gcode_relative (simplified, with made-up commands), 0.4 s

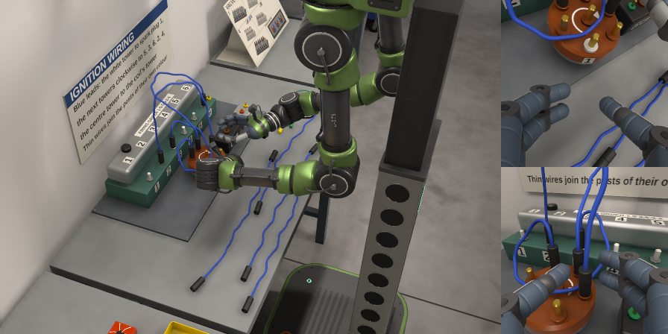R 463 -67 144, 94 29 -20, 31 -95 9, 28, tips 0 -23 145, 12 22 146, -12 22 146. L 393 85 115, 36 -51 -78, -62 -75 21, 29, tips 0 24 146, 12 -22 147, -12 -22 147. Base. Camera -192 1327 1420, 27 -68 -68, -93 -37 0

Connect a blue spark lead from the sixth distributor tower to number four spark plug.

T1 G91 G1 X-31.8 Y-19.5 Z-1.5 A-3.8 B2.2 C2.1 S28.5
T2 G91 G1 X-27.9 Y-5.6 Z-4.2 A11.9 B2.2 C-10.1 S28.6
